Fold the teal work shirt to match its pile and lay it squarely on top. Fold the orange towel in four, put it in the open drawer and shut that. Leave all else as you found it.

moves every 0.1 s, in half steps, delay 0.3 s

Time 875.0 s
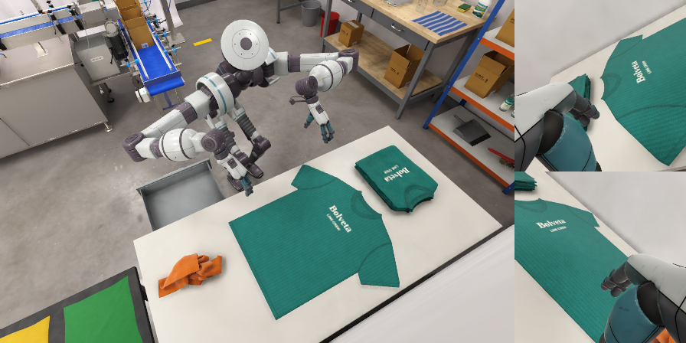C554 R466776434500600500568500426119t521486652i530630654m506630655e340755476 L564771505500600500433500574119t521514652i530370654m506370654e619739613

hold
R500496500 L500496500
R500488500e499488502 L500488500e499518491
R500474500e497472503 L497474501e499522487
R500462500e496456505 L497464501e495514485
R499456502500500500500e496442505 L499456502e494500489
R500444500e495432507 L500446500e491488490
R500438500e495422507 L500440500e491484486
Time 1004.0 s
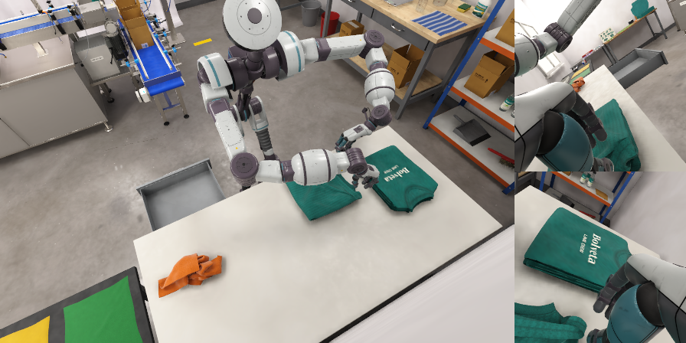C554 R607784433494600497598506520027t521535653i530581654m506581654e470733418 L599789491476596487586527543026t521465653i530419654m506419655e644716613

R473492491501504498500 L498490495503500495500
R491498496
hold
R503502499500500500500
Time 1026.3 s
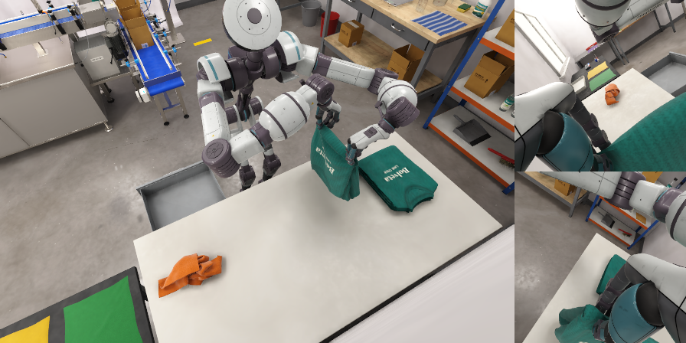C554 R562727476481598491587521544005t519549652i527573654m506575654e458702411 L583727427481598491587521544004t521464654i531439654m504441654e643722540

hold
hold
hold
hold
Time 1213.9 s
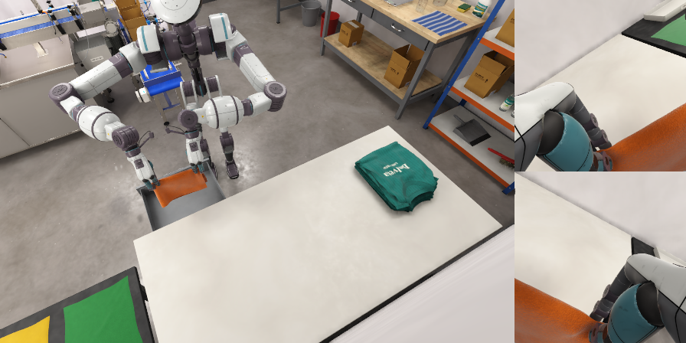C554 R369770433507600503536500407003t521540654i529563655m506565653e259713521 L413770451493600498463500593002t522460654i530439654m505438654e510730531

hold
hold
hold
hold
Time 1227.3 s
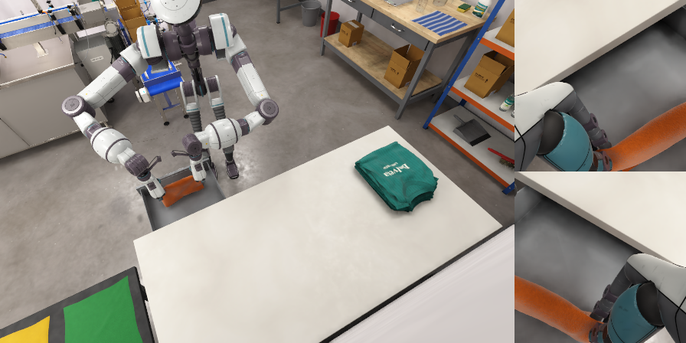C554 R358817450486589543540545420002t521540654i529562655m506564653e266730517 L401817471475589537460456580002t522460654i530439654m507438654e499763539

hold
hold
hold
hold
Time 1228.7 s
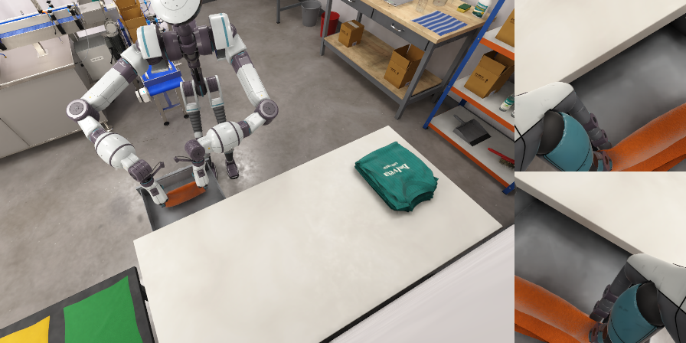C554 R360822444487591540541541418002t521540654i529562655m506564653e270733515 L404822466475591534459459581002t522460654i530439654m507438654e499764540

R508522483496500498500e511504493 L510520483489500493500
R508524481494500497500 L510526481487500493500
R510526479494500497500 L510530479485500494500
R508532481494500497500 L510532481485500494500
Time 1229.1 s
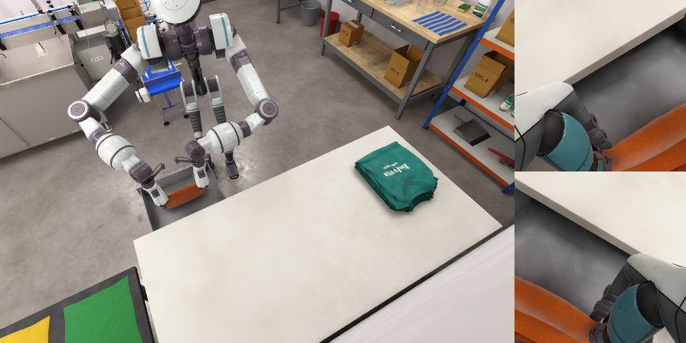C554 R362825442489592538541539418002t521540654i529562655m506564653e271734514 L405825463479593529458465584002t522460654i530439655m507437654e499765540

R510532483493500495500 L510532481485500492500
R506532485491500495500 L510532483485500492500e498504502
R506534485489500495500 L508534485485500494500e498506504
R505532487490500497500 L508532485485500494500e498508504
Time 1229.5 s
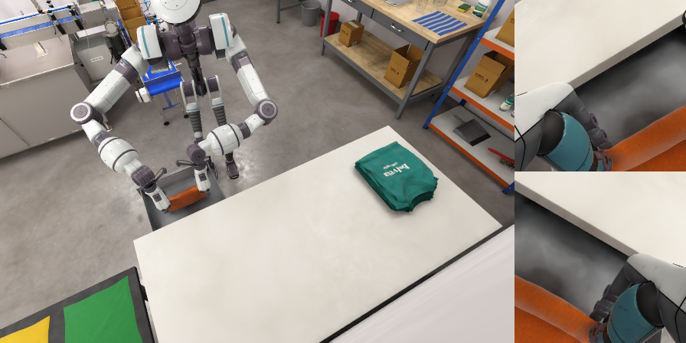C554 R363831438491593535542535416002t521540654i529562655m506564653e273736513 L407830459482596520457474586001t522459654i530438655m507437654e499766541

R505530491492500497500 L507530489487500493500
R503524494494500497500 L505524491489500495500
R502518496496500496500 L503518494492500497500
L502510496
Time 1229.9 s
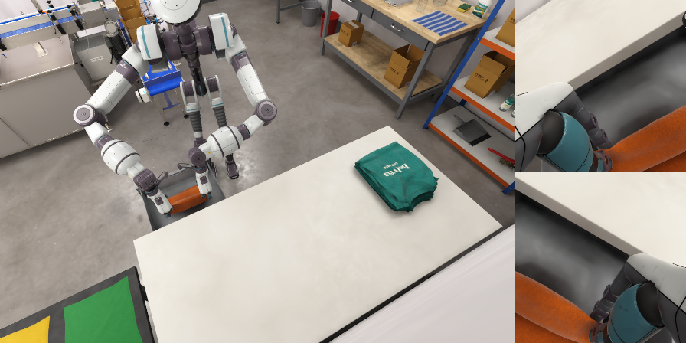C554 R365837435493595529543529414002t521540654i529562655m506564653e274740513 L409837455487599511456485588001t522459654i530438655m507437654e498767541

R500504500
R500500500498500500500
hold
hold
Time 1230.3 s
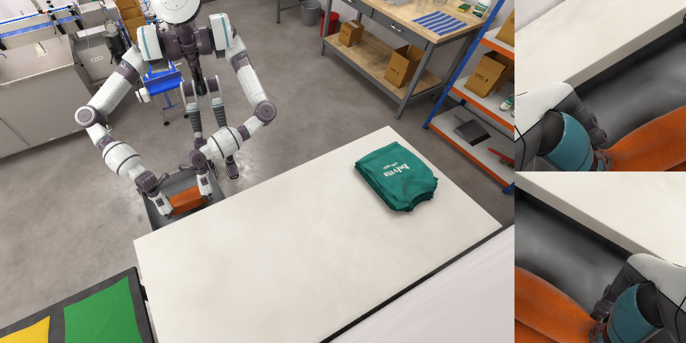C554 R365840434495596527543526414002t521541654i529562655m506564653e275742514 L410840454489599506455490589001t522459654i530438655m507437654e497769542

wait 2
R500504500 L500502500
R502508498 L502508500498500498500
R502510498498500498500 L502512498
R500510498 L502512498498500498500
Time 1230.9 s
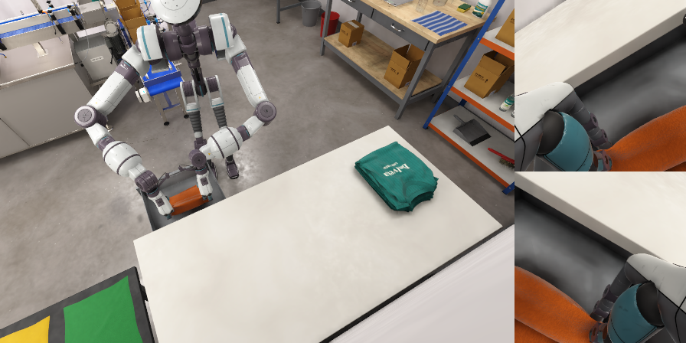C554 R365841434495596526543526414002t521541654i529562655m506564653e275742514 L410840454489599506455490589001t522459654i530438655m507437654e497769542

R498512500498500498500 L502510498498500498500
R500512498496498498500 L502512498
R502512498 L502512498498500498500
R500512498 L502512498496500498500
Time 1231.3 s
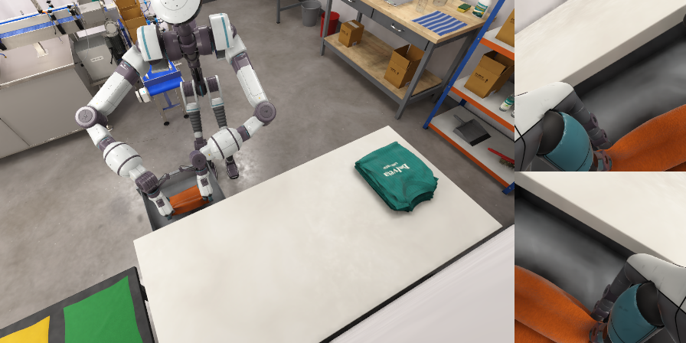C554 R366843434496597525543525413002t521541654i529562655m506564653e275743514 L410843454490599505455491589001t522459654i530438655m507437654e497770543

R500510500 L502512500
R500500500m500490495 L500500500500500500500
hold
Rt505540483
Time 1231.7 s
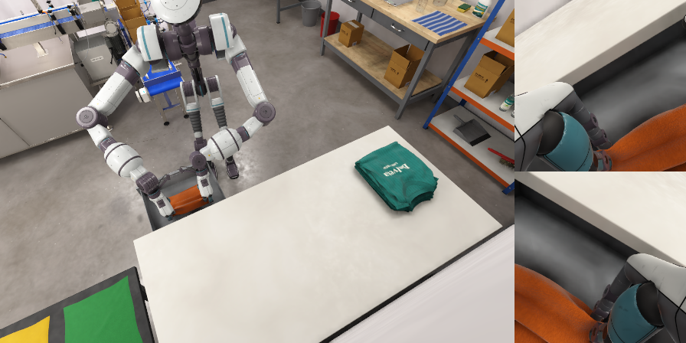C554 R366845434496597524544523413002t521541654i529562655m506564653e275744515 L410844453491600503455493589001t522459654i530438655m507437654e496771543

hold
hold
hold
hold
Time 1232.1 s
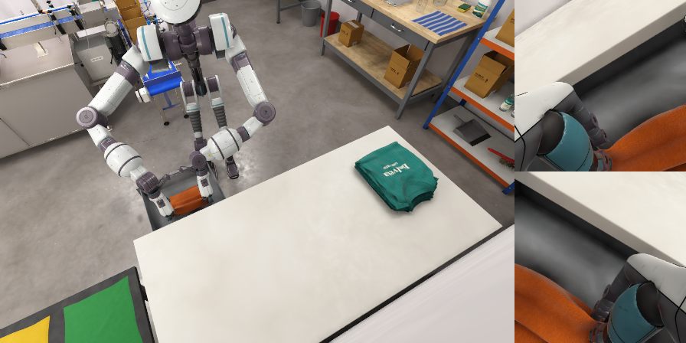C554 R366844434496597524544523413002t521541654i529562655m505564653e275744515 L410844453491600503455493589001t522459654i530438655m507437654e496771543

R500498498 L502500500
R500494496498500498500 L502498498
R501492494 L502494498
R503492494496502498500 L502492498
R505492491 L502492496
R503492492496500498500 L504494496
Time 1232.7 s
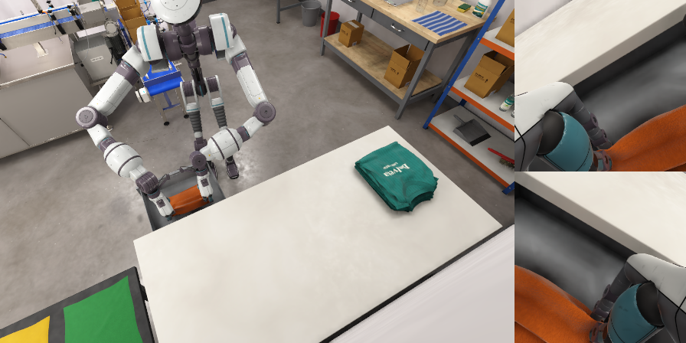C554 R366843433497597523544522413002t521541654i529562655m505564653e275744515 L410843453491600503455493589001t522459654i530438655m507437654e497771543

R503492492496500498500 L504494496
R503492494496500498500 L504494496
R503492494496500496500 L502492496
R503494492494500497500 L504496496
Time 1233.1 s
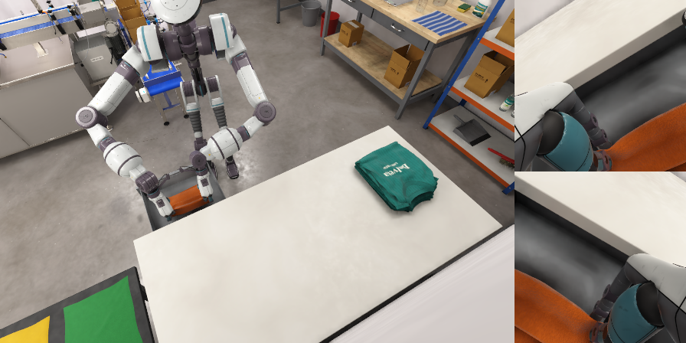C554 R367842431498598521544520412002t521541654i529562655m505564653e275744515 L411842452491600503455493589001t522459654i530438655m507437654e497770543

R503498492494500497500 L503498494
R505500489494500497500 L505500493498500500500
R505502489494500497500m502490495 L503502492
R505506491492500497500 L503504494
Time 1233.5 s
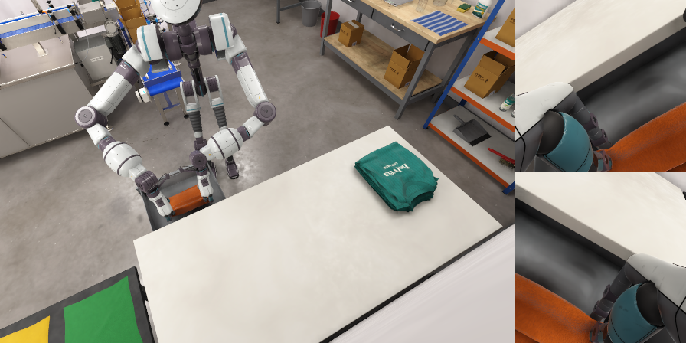C554 R367840430499599517544516412002t520541654i529562655m505564653e274744515 L411841451491600503455493589001t522459654i530438655m507437654e497770542

R505508493492500497500 L501506494
R503508494494500497500 L504508496
R501508494496500496500 L502508496498500498500
R502510496496500498500 L502508496
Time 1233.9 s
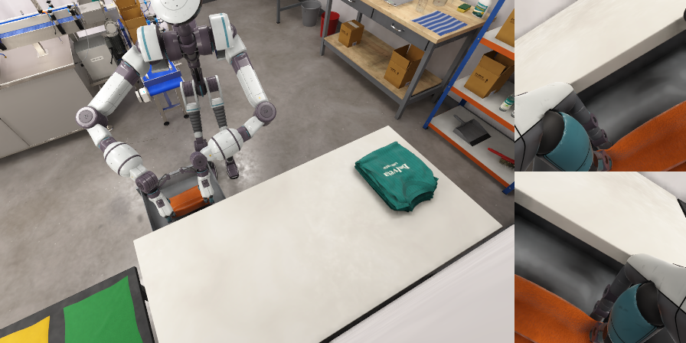C554 R369841428502599513544511411002t521541654i529562655m506564654e274745516 L412841450491600503455494589001t522459654i530438655m507437654e497770542

hold
L502502500
hold
hold
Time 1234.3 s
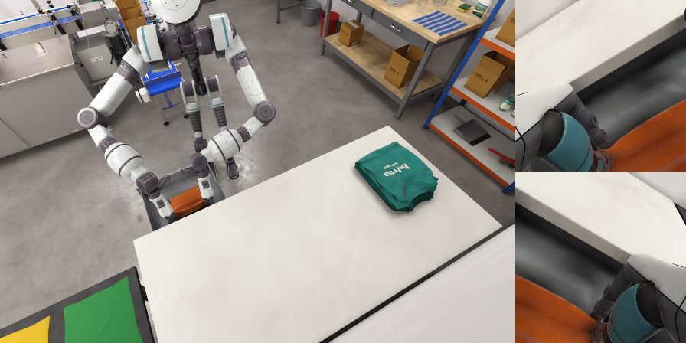C554 R369843427503600509545507411002t521541654i529562655m506564654e274746516 L412843449491600502455495589001t522459654i530438655m507437654e496770542

hold
Rt505539484i499475488m501490495 Lt504462484i498525488
Rt504529489i499485493m501496497 Lt503472489i498514493m499505496
Rt502509497i500504499m500508500 Lt501491496i500494500m499492499
Rt501495499i501516500m500515500 Lt500505499i501484500m499486500
Rt501492500i502519501m499516501 Lt501508500i502482500m500484500
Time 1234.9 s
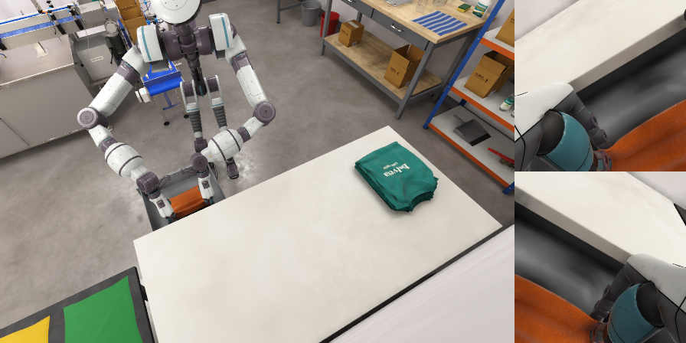C554 R369843427503600509545507411002t521541654i529562655m506564654e274746516 L412843449491600502455495589001t521459654i530438655m507437654e496770542

Rt501489501i501516499m500513501 Lt500510501i501484498m500485500
Rt500494501i500508499m500505501 Lt500506501i500492499m500493500
Rt500499500i500500499m501500500 Lt500501501i500499500m500499501
Rm500498500 Lt500499500i499502501
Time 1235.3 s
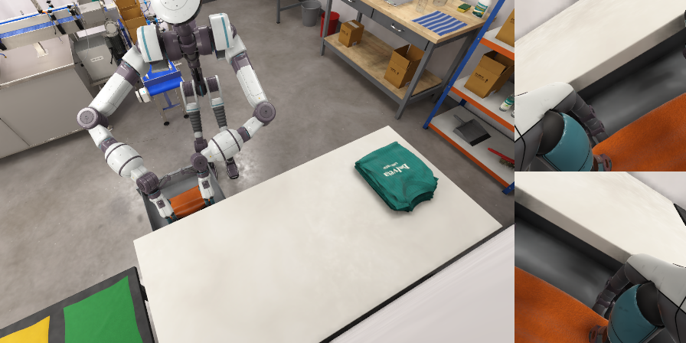C554 R369843427503600509545507411022t521537653i530579656m506580654e274746516 L412843449492600502455495589021t521463653i530421655m506422654e496770543

Lm500502500
Li500502500
hold
hold
